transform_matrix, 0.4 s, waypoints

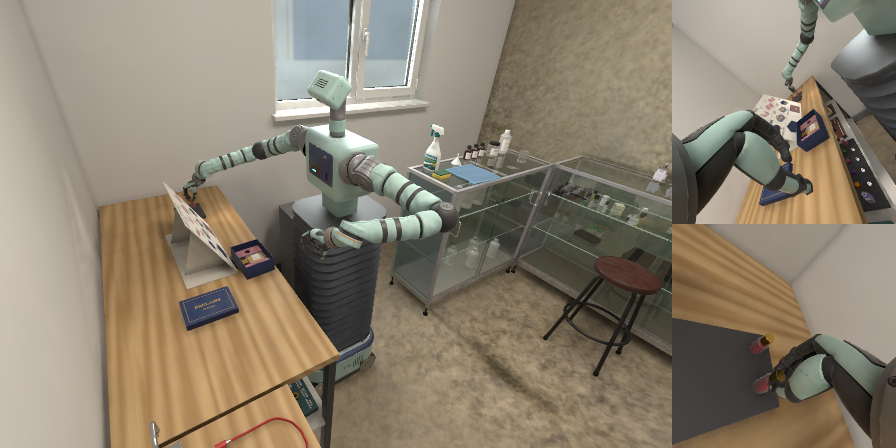R 490 -602 54, 1 0 -100, 70 -71 0, 9, tips 12 29 104, 18 52 105, 3 49 104. L 277 308 232, 11 -32 -94, -31 89 -34, 33, tips 12 0 104, 16 -27 85, 1 -64 103. Base. Camera 712 1080 864, -48 -71 -51, -84 53 5
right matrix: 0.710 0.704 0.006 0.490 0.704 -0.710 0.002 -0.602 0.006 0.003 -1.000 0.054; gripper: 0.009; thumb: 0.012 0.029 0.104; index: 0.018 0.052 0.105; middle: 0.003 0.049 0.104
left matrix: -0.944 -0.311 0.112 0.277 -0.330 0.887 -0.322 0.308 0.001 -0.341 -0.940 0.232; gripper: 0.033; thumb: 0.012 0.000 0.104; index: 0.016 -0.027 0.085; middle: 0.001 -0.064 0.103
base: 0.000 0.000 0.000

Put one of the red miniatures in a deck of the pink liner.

right matrix: 0.710 0.704 0.006 0.490 0.704 -0.710 0.002 -0.602 0.006 0.003 -1.000 0.075; gripper: 0.000; thumb: 0.014 0.038 0.102; index: 0.017 0.043 0.102; middle: 0.003 0.048 0.104
left matrix: -0.944 -0.311 0.112 0.277 -0.330 0.887 -0.323 0.308 0.001 -0.341 -0.940 0.232; thumb: 0.013 0.000 0.105; middle: 0.001 -0.063 0.103
